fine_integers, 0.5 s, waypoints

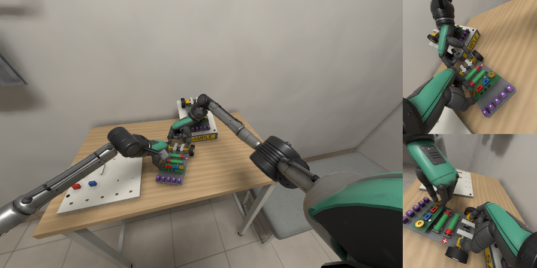R 581 -149 901, -28 18 -94, 51 86 1, 37, tips 16 11 124, 15 82 125, 6 43 75, -10 40 66, -21 39 59. L 502 -57 902, 0 1 -100, -72 70 1, 3, tips 15 -34 124, 16 -61 125, 7 -44 68, -10 -40 60, -21 -39 54. Base. Head -24 34. Camera 117 -35 1346, 70 -34 -63, -41 -91 4
58137,-14858,90105,-7442,-27096,-1407,3675,1588,1099,12354,1512,8215,12541,634,4332,7468,-989,4002,6641,-2091,3932,5916,50172,-5652,90205,-12214,28903,113,292,1485,-3447,12372,1550,-6069,12504,664,-4409,6766,-956,-3964,5981,-2086,-3899,5439,0,0,0,-4188,6018

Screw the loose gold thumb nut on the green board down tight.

58062,-14981,89187,-7440,-27002,-1413,3552,1188,1199,12454,1467,8240,12566,635,4333,7478,-1040,4005,6556,-2060,3932,5903,50384,-5622,90010,-6932,30738,-33,452,1495,-3348,12373,1548,-6188,12516,669,-4413,6745,-949,-3960,5966,-2045,-3896,5355,8,8,-8,-4166,6013
